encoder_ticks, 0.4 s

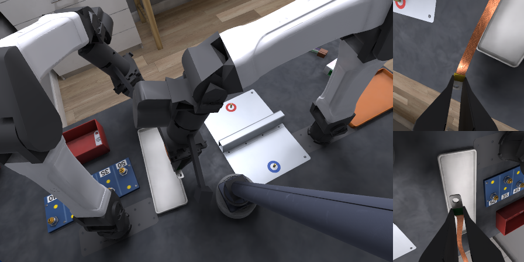R joints 82 9 97 51 96 80, 91 102 124, 16 37 -92, -4 93 36, 14. L joints 22 13 98 62 69 28, 326 105 105, -2 -38 -93, -8 92 -37, 14. Camera -98 88 583, 48 -11 -87, -39 -92 -10
2979,2151,3151,2632,3139,2958,14,2302,2191,3161,2752,2835,2369,14

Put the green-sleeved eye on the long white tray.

3114,2314,2963,2723,3247,3131,11,2329,2012,3359,2694,2920,2363,11
